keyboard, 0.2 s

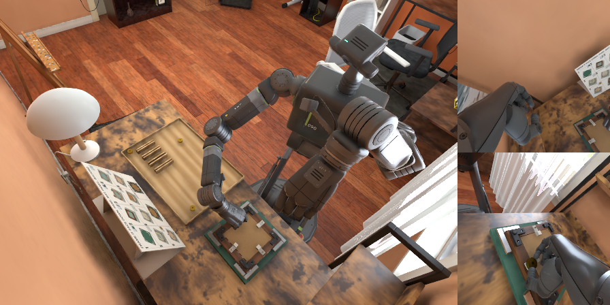R 113 1089 447, 0 100 -1, 97 0 -25, 10, tips 17 29 106, 18 64 108, 6 44 69, -10 40 61, -22 40 56. L 174 524 258, 0 100 0, 75 0 66, 6, tips 17 -32 106, 18 -62 108, 6 -43 74, -10 -41 66, -22 -39 59. Base. Camera 1145, 7 81 59, 100 -8 0

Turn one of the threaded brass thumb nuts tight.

R> a1 e22 x10 L> x1
